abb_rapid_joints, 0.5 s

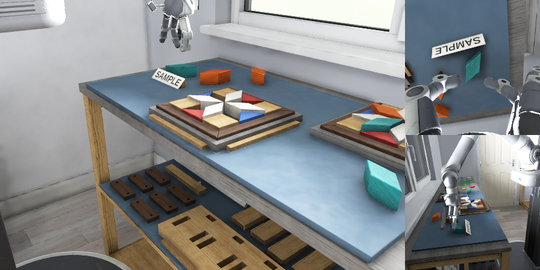R joints -18 48 0 93 -12 44 -64, 620 183 109, 0 0 -100, 32 95 0, 48, tips 0 -37 158, 30 122 160, 0 34 160, -30 125 157. Torso joints 859. Base. Camera -117 -844 375, 57 71 -42, 78 -63 0
MoveAbsJ [-17.9,48.5,0.3,93.5,-11.8,44.3,-64.4], vmax, fine, tool0;
g_MoveTo 47.6;
Set_thumb [0.0,-36.7,157.7];
Set_index [30.3,121.9,159.5];
Set_middle [0.0,34.3,160.2];
Set_ring [-30.3,124.8,156.8];
Set_torso [858.6];
Set_base [0.0,0.0,0.0];

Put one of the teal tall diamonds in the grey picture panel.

MoveAbsJ [-17.8,49.8,0.5,93.0,-11.6,43.2,-64.1], vmax, fine, tool0;
g_MoveTo 48.1;
Set_thumb [0.0,-36.7,157.8];
Set_index [30.3,125.1,156.4];
Set_middle [0.0,34.4,160.1];
Set_ring [-30.3,124.7,157.5];
